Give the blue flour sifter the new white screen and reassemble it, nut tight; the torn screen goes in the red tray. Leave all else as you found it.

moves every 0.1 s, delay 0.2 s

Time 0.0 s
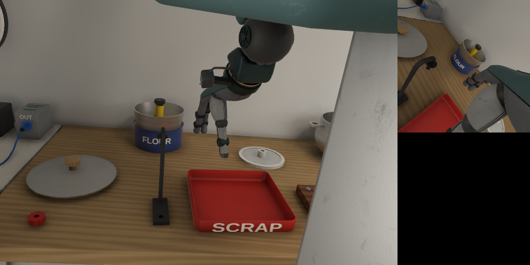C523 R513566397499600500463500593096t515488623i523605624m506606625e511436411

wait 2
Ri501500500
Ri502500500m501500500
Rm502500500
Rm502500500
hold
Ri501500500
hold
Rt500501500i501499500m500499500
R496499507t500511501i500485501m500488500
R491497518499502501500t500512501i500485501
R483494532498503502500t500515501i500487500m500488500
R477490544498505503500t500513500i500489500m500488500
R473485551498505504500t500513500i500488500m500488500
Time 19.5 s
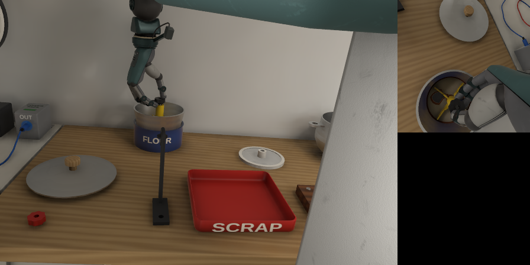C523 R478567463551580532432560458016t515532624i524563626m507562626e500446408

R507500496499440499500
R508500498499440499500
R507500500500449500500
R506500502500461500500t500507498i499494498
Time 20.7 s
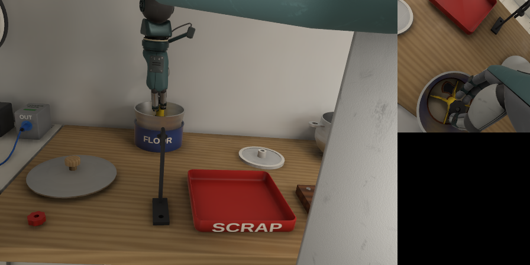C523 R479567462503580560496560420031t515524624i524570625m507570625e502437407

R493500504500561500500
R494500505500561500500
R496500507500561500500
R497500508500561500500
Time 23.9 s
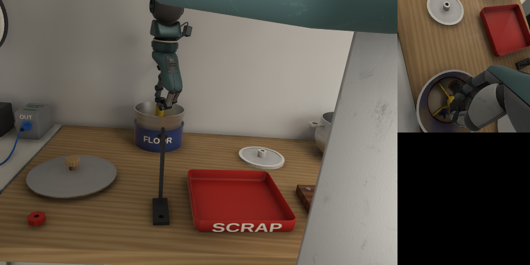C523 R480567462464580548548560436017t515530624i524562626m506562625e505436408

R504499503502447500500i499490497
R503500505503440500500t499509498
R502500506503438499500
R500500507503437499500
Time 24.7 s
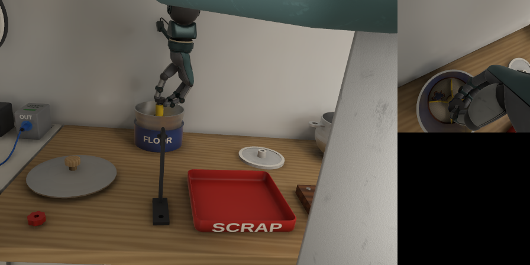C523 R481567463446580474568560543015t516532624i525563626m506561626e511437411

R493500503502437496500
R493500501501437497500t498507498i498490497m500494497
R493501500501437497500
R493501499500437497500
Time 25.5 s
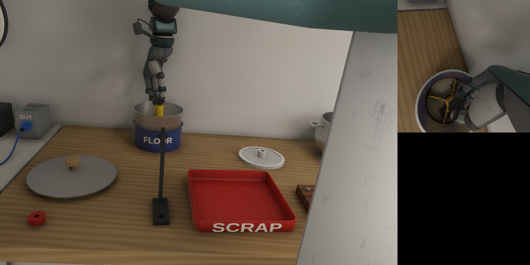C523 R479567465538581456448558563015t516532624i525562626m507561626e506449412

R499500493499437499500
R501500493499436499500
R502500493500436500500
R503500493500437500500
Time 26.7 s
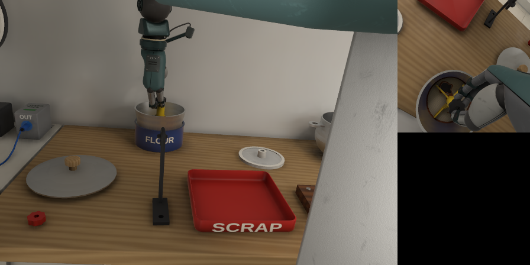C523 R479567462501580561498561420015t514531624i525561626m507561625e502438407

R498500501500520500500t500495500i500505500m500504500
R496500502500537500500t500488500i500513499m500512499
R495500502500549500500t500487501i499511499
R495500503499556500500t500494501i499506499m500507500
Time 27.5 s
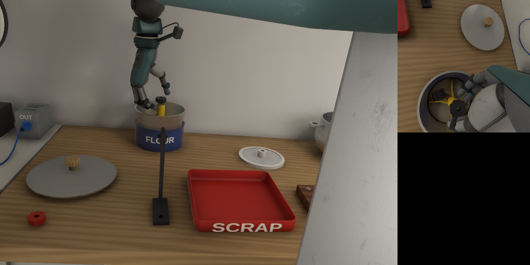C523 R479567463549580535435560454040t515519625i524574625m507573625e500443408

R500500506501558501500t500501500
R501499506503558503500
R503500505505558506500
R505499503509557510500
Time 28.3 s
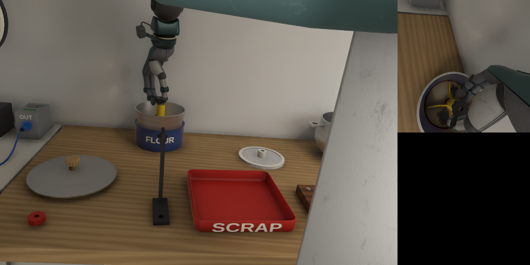C523 R479567464525590464453543577036t515521624i524572625m507572625e507441411

R508501496517546532500t500503500i500496500m500497500
R507502494518542537500t500505500i500495500m500495500
R507504494519537540500i500495500
R506505495517528537500t500505500i500495500m499500500
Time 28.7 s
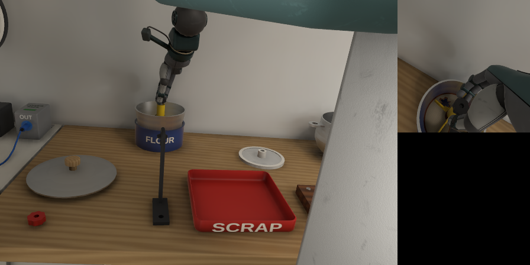C523 R480567464469595489505513599031t515524624i524570625m507570625e511433410

R505505495513519530500t500504500i500501500
R503503497508510518500t500500499i500499500m500499500
R502502499504504508500t500503499i499495499m500496499
Rt501507498i499492498m500494498
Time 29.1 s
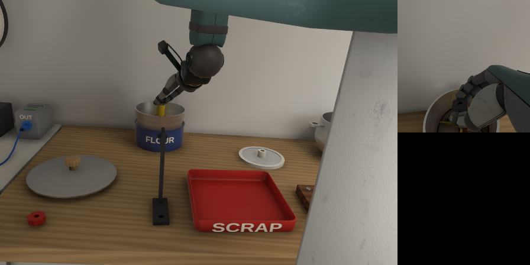C523 R480568463433570526537501593026t515529625i524569626m506570626e511444413

R500500500t501510498i499492498m500494498
R500500500500499499500t501511497
R500498501498496493500
R500496504495491484500i498492498
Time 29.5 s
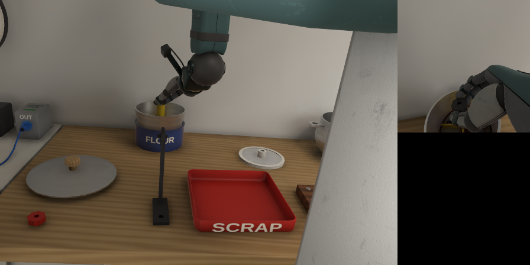C523 R480568463431566529539500592023t515529624i525567626m506568625e511447413

R498495506494482472500t500508498i498493498
R496494506494473464500t500510497
R494495504497465461500
R494496503501460462500t500512497i500496499
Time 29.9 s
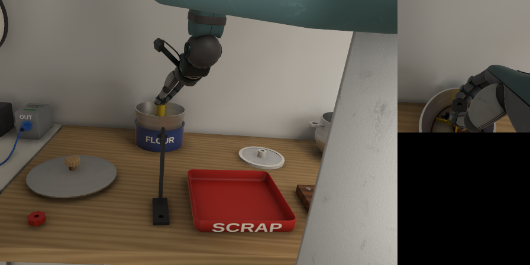C523 R480567464448585513522499598023t516528624i524566625m506566625e511440412

R494497501507457465500
R494498500511456469500
R495499499511462475500
R496500499510472483500
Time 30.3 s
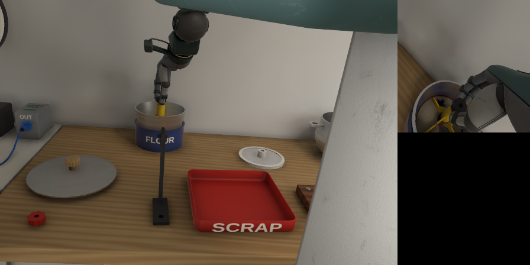C523 R480567464494600499466499594023t516528624i524566625m506566625e510433409

R497499499507484490500
R499498500503493496500
R499497501
R499496501t499511497i499495499
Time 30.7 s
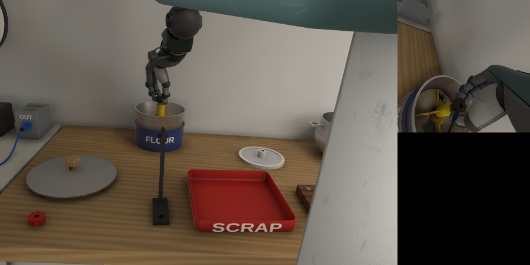C523 R480566464514598512437500577023t516529624i524566625m506566625e508432408

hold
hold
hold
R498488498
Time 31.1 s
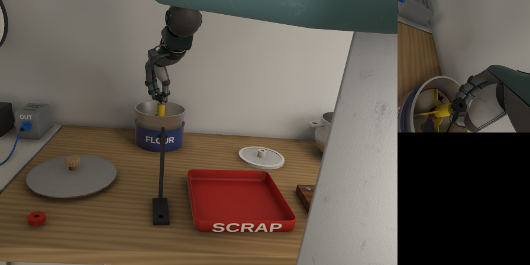C523 R480565464515598512436500577023t515529624i524566625m506567625e508431408

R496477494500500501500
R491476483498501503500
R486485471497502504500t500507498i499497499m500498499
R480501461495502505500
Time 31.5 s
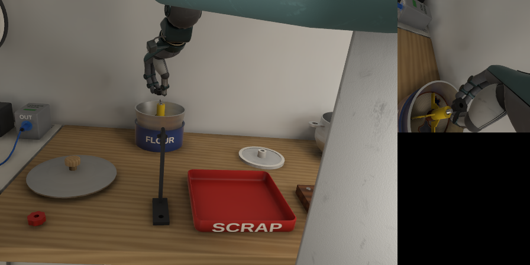C523 R478560462514598512436500577022t514529624i524566625m506567625e508427406

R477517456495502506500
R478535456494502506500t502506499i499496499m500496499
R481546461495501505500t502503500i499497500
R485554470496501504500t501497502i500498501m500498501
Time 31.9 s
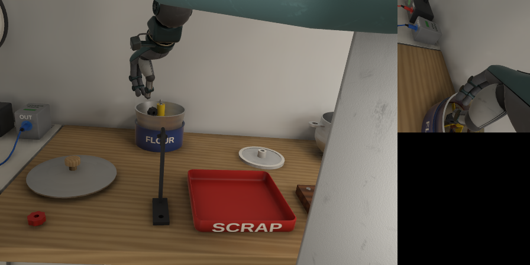C523 R470562446506600505438499579014t514535622i524564624m506566624e502424402

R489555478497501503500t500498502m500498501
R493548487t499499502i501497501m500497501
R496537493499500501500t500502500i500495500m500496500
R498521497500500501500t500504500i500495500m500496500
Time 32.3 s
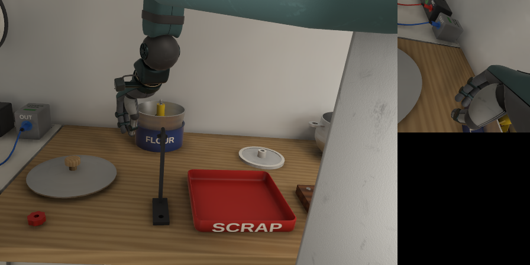C523 R464583435501600500440501580013t515534624i523561625m506563625e493441403

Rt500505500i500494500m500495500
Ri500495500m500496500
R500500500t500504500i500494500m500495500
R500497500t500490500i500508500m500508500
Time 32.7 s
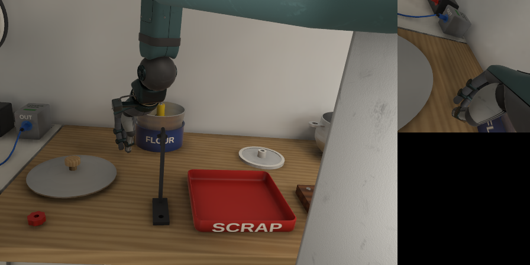C523 R463591434500600500440500580004t515538624i524555626m506558625e491451403

R501486500t500480500i500518499m500518500
R502471502500501501500t500493500i500509499m500506500
R503456506499505503500t500488500i500515500m500511500
R506447510498509505500t500496500i500506500m500503500
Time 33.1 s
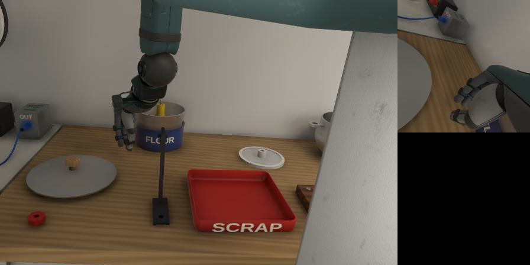C523 R463587434500600500440500580023t515528625i524563626m506567625e491449403

R510445517498515509500t500493500i500508500m500507500
R514451522497520512500i500503500m500503500
R516460526497523514500t500498500
R517470527496523515500
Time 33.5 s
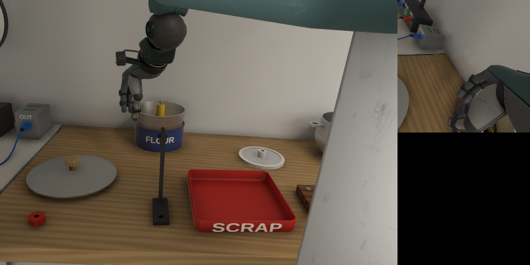C523 R466566439490600499454496588036t515521625i524572625m506573625e496431401

R518479527497524516500
R518485527497523516500
R518491527497523517500
R517496527497522517500
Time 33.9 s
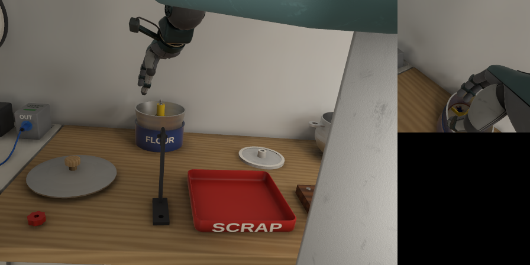C523 R472555449469595502486493599038t515520625i524573626m506574625e505422402

R517503526498521518500
R516510523498519516500
R513516517499514512500
R508517510499508507500
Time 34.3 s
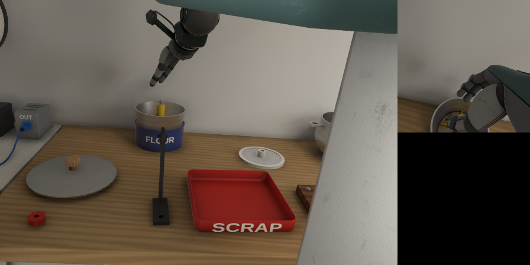C523 R478553460448585512518497598038t515520625i524574626m506574625e510425406

R504511505500504503500
hold
hold
R501500500
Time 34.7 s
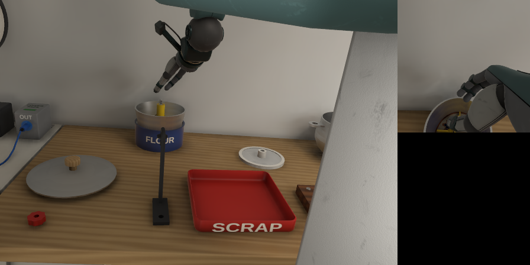C523 R480559464442580517529500596038t515520625i524574626m506574625e512432410

R501504500
R501515500
R501525499t500506500i500494500m500495500
R500528499
R500525500t500506500i500494500m500495500
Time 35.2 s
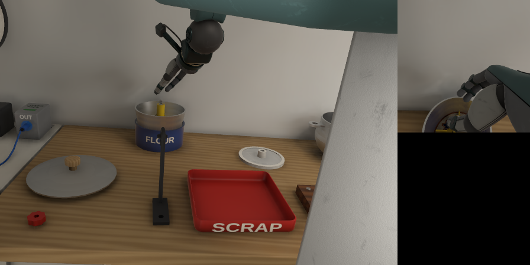C523 R481561464442580517529500596038t515520625i524574626m506574625e512435411

R500521500t500505500i500494500m500495500
R501516500t500505500i500494500m500495500
R501509500t500505500i500494500m500495500
R501503500t500505500i500494500m500495500
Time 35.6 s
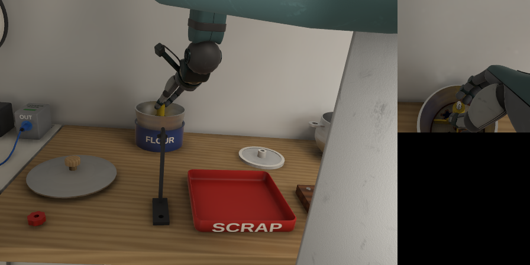C523 R481571464442580517529500596025t515527625i524567626m506568625e511444413

Rt500501500i500494500m500495500
Ri500499500m500495500
Rt500506498i499496498m500498499
Rt501514496i499495498m500497498
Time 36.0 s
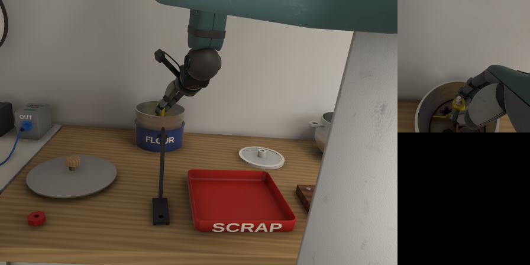C523 R481574464442580517529500596017t515530625i524561626m506562626e511447413

Rt501519494i498492497m499495497
R500498500m499494497
R500497500i498491497m499493497
R500493500m500493497
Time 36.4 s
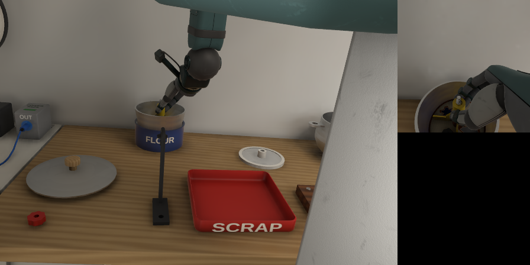C523 R481574464442580517529500596014t516531624i524560626m506562625e511447413

R500483500
R500472500
R500463500
R500461500
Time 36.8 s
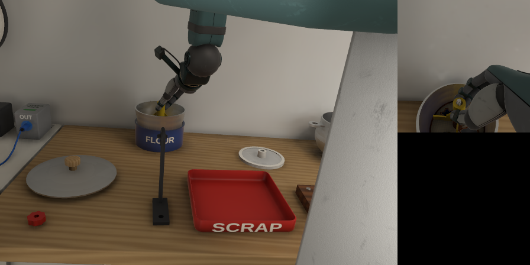C523 R481571464442580517529500596014t515532624i524560626m506561625e511444413

R500465500
R500474500
R499486500
hold
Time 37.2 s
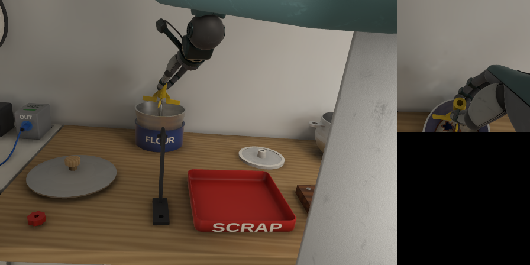C523 R481556464442580517529500596014t515532624i524559626m506561625e513430409

hold
hold
R504488498500501501500
R511475496500502501500
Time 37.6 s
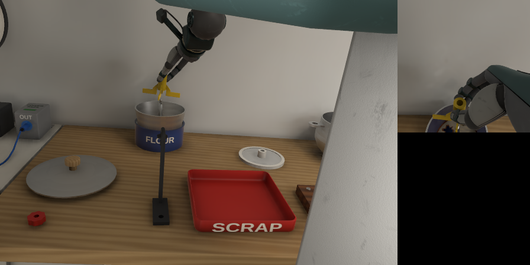C523 R481552464442580517529500596014t515532624i524559626m506561625e513426408

R526470493500505501500
R541474489499509502500
R556483486499512502500
R564492484499514502500
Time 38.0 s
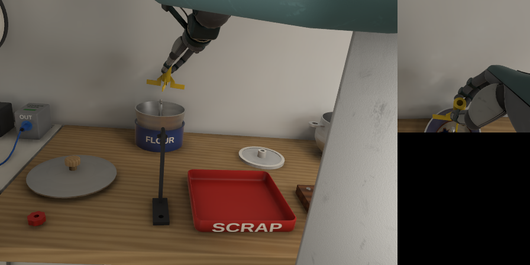C523 R486544462442579519532500595014t515532624i524559626m506561625e516419406

R567501482499515502500
R567507482500515501500
R567513483500515500500
R566518483500516500500
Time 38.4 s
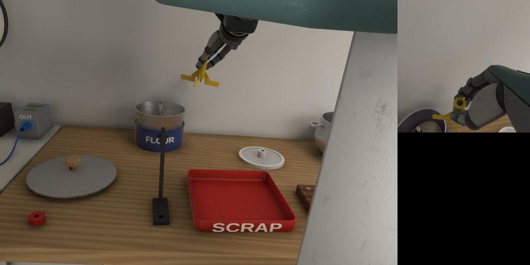C523 R510540455444578529549503587014t515532624i524559626m506561625e529413405

R566521483500516500500
R566524483500516499500
R564528483500516498500
R563532484500515498500
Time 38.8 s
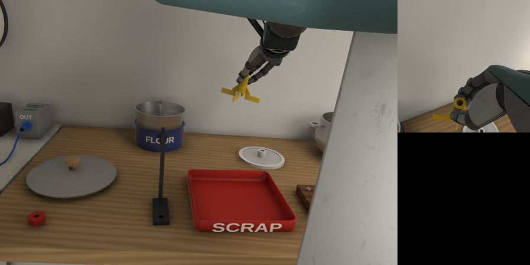C523 R536546448452577541567503574014t515532624i524559626m506561625e544419410

R560536485499515498500
R557540485499514498500
R551544486500513498500
R544546488500511498500
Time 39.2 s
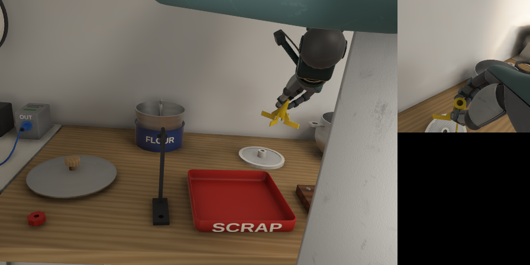C523 R560559441463579550581502558014t515532624i524559626m506561625e563433414

R533542491499508499500
R522535494499505499500
R512526496500503499500
R507520497
